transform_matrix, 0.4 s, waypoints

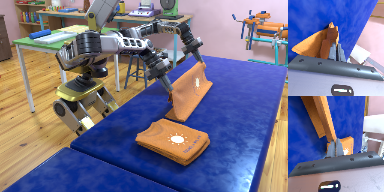R 483 -69 145, 58 1 -81, 81 2 58, 4. L 473 367 146, 58 1 -82, 81 2 58, 4. Base. Camera 922 -1038 615, -46 78 -43, 87 50 -1
right matrix: -0.026 0.812 0.583 0.483 1.000 0.021 0.014 -0.069 -0.001 0.584 -0.812 0.145; gripper: 0.004
left matrix: -0.022 0.815 0.579 0.473 1.000 0.019 0.012 0.367 -0.002 0.579 -0.815 0.146; gripper: 0.004
base: 0.000 0.000 0.000

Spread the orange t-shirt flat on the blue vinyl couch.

right matrix: -0.024 0.817 0.576 0.469 1.000 0.020 0.015 -0.069 0.001 0.576 -0.817 0.141; gripper: 0.005
left matrix: -0.023 0.815 0.578 0.460 1.000 0.019 0.012 0.367 -0.002 0.579 -0.816 0.141; gripper: 0.005
